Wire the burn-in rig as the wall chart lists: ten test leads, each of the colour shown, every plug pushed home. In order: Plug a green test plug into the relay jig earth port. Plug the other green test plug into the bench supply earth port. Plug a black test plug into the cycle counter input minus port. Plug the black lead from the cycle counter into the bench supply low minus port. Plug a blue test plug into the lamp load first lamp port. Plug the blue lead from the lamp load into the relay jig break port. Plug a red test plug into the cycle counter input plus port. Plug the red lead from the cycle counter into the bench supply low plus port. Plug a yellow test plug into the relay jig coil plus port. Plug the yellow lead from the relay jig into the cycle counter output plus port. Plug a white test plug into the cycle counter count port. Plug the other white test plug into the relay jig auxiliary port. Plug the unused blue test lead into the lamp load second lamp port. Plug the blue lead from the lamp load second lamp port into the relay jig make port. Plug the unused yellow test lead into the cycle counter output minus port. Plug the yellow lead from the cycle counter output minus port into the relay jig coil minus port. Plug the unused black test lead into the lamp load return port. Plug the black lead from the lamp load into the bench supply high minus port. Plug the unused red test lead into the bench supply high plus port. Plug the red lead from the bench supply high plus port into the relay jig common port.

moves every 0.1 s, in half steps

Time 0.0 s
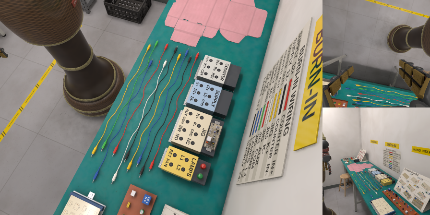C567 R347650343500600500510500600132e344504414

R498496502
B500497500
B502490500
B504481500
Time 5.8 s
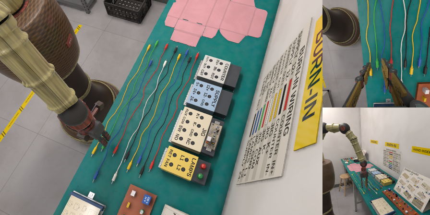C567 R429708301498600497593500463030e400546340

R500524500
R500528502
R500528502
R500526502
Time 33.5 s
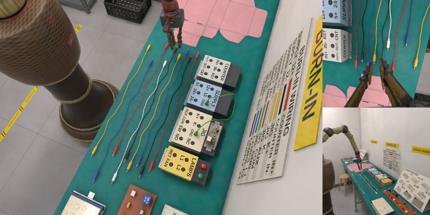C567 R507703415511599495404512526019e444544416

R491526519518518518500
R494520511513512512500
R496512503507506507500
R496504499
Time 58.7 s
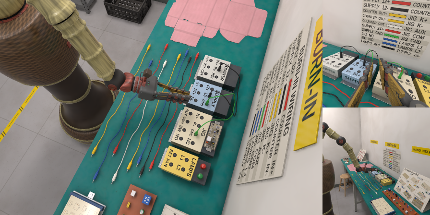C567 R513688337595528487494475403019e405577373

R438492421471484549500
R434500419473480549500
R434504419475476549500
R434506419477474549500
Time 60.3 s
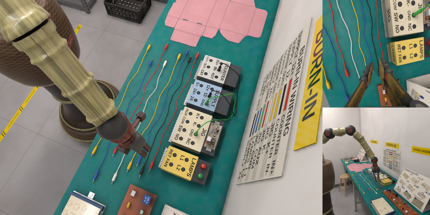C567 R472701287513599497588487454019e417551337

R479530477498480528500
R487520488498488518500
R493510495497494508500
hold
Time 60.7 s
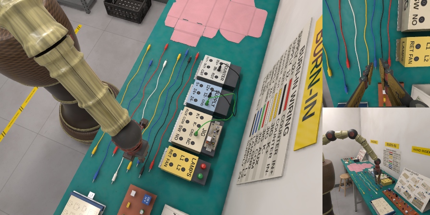C567 R469707284499600497593500464019e420559336

R498498500
hold
hold
hold
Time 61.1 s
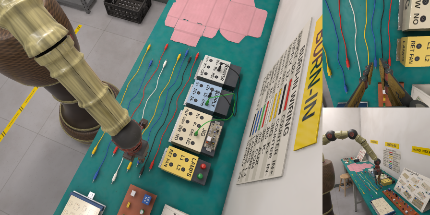C567 R469707284499600496593500464019e420560336

R497508504
R497522506
R495538507
R495542507
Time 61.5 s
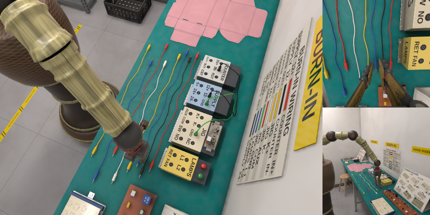C567 R469712284499600496593500464019e421564335

R495536505500502500500
R497524504
R500512502
R497506504
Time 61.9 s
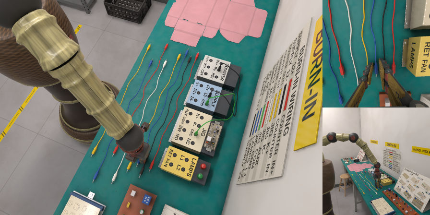C567 R469718285498600497593500463019e422569334

hold
hold
hold
R497502504500500500481
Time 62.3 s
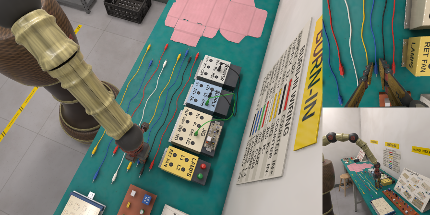C567 R469718285499600497593500463019e422569334

hold
R496502503
R496502503500500502500
hold
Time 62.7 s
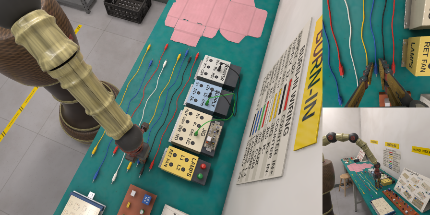C567 R469718285499600497593499463016e421569334

hold
hold
hold
hold
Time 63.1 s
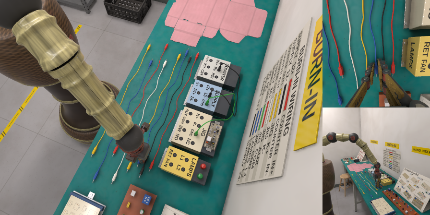C567 R469719285499600497593500463010e422569334

hold
R496490503
R496476501500502498500
R497452490499508490500
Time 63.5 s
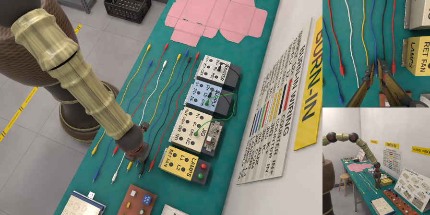C567 R469717285499600497593499462010e421567334

R494436481498514484500
R492426469498522471500
R487426458497530463500
R483430443497536459500
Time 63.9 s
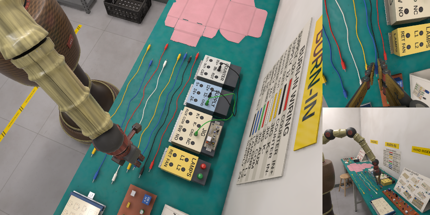C567 R468703278518598493584481449010e412553332

R481438433499538460500
R480446425499540460500
R484450425498540457500
R501456446500540456500
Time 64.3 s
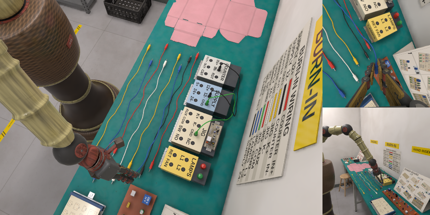C567 R464692262543589484557460428010e398549329

R522460471502538454500
R548466502506536452500
R571472527509534449500
R585476543513530445500
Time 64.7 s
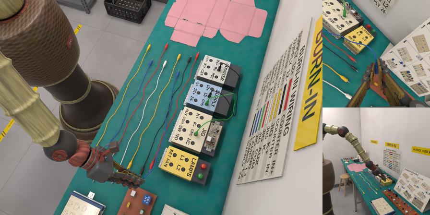C567 R473685260565571473519451415010e392555336

R590478550515528444500
R586480554518526442500
R581484557520522440500
R573490560522518440500
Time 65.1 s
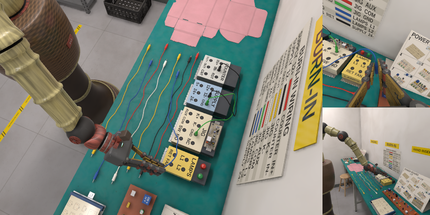C567 R491681271583545467484462409010e396567344

R567496561522516440500
R557512558522512442500
R548530549521508448500
R538548535518504458500
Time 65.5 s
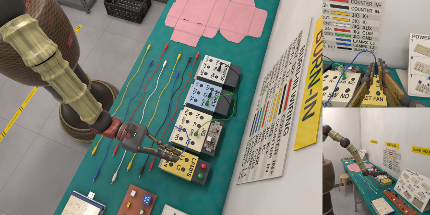C567 R504684281592516463465488407010e403585347

R532556520512500469500
R525550509507500481500
R522538503503500490500
R518520500
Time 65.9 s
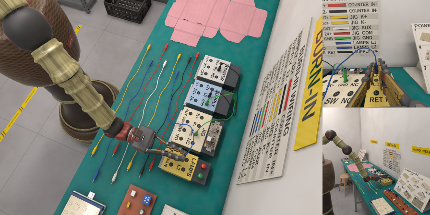C567 R510695282593503463463499407010e407604347

R516510502
R510502503e489530519
Re485526518
hold
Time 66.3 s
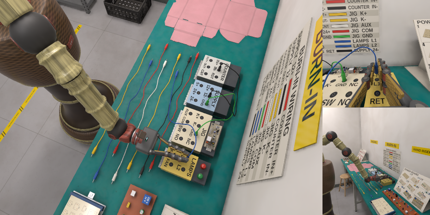C567 R512698282593504463463499407010e405609350

hold
hold
hold
R498506502
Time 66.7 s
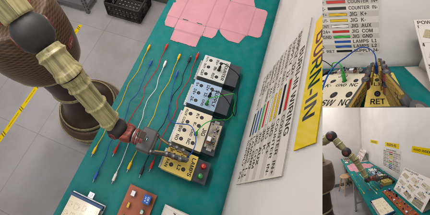C567 R513697282593504463463499407010e406609350

R496514501498500498500
R496514501
R498506502
R500500502
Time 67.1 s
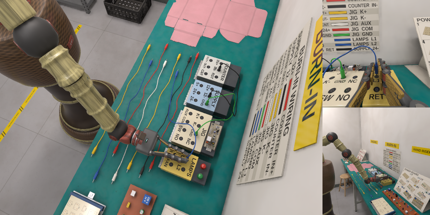C567 R512701281593502463463499407010e406613349

R497504504
R496510503500500502500
R496514503
R496518503501500504500
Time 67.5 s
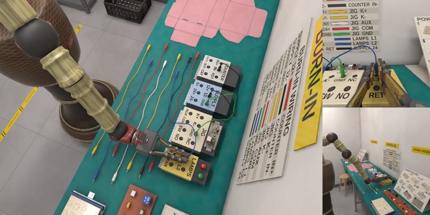C567 R512702282593502463463499407010e406615349

R493518505
R493518505503500506500
R493522505
R491524505
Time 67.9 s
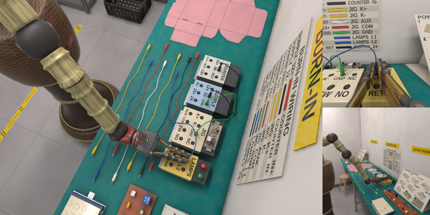C567 R513704281593504464464499407010e406616349

R491518505501500506500
R493514505501500506500
R493510505502502502500
R495504505500502500500
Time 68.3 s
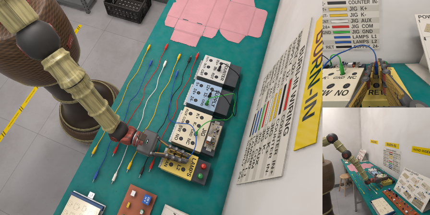C567 R513704281593503464464498407010e406616349

R497500504500500500500
R497498504
hold
hold
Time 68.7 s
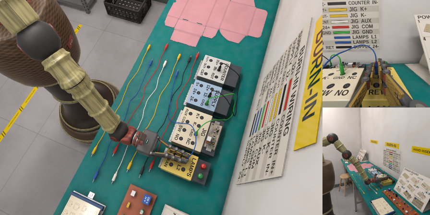C567 R512704281593502464464498407010e406616349

R497498504500500500510
R497498504500500500509
hold
hold
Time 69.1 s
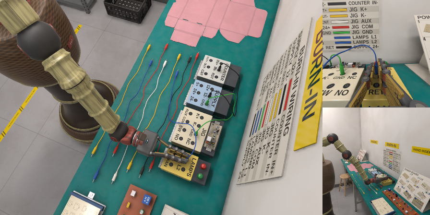C567 R512704281593502464464498407010e406616349

hold
hold
R498494502
hold
hold
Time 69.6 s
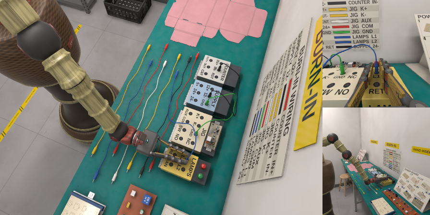C567 R512704282593502464464499407019e406616349

hold
R491494505
R481490510
R466476514
R455462520498500502500
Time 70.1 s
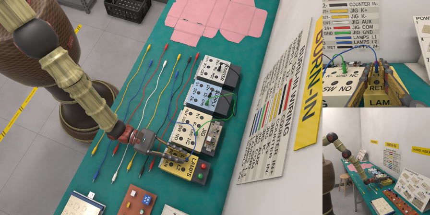C567 R509703283593503463463499407019e404613349

R452448530491498507500
R454444540480496516500
R469448552464494528500
R484460562448490540500
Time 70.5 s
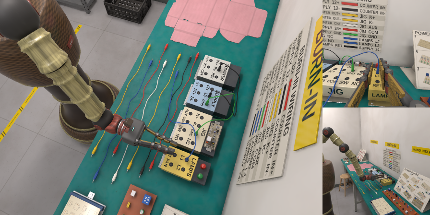C567 R499692291593509464466481408019e400595353

R499472568437484548500
R506480573432478554500
R508484576430470553500
R508486576430464553500
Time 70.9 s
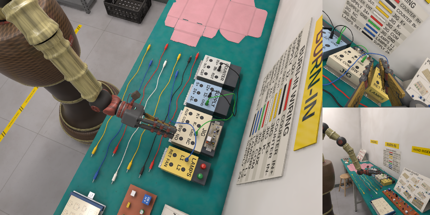C567 R500688306591527469495432427019e399578362

R506490577435458550500
R508492580439450547500
R507498582444442541500
R508500580447434535500
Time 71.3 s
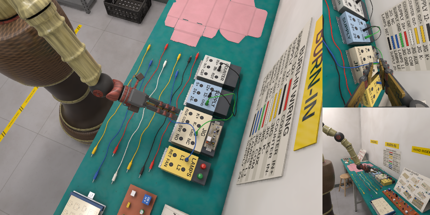C567 R502688323587546482540413471019e398567368

R507504582450430530500
R508504580452426524500
R506504579451426522500
R506504579449426520500
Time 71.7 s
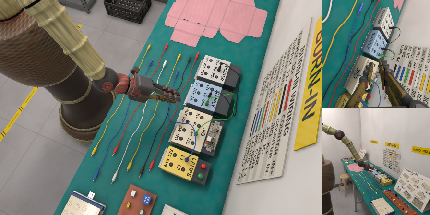C567 R503689339580560506557423528019e401561370

R506504579445426519500
R504506577443426521500
R506506575443426521500
R504508575445424521500
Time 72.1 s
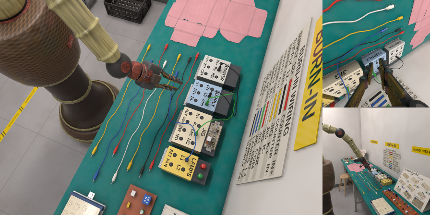C567 R505691356563576516536453581019e406556376

R505510571449420522500
R506510565453416520500
R505514557455416520500
R502520549457416519500
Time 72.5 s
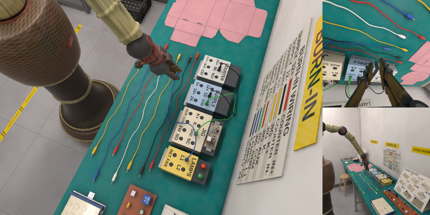C567 R506695370540590517484489598019e418550381

R500522542461414519500
R499524538465412522500
R500526534469412522500
R500528530475416521500
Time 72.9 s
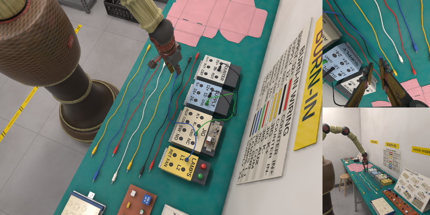C567 R506701378517598510428505569019e431551387

R501526526481428520500
R499524520486444516500
R496520512492464511500
R497512506497482506500
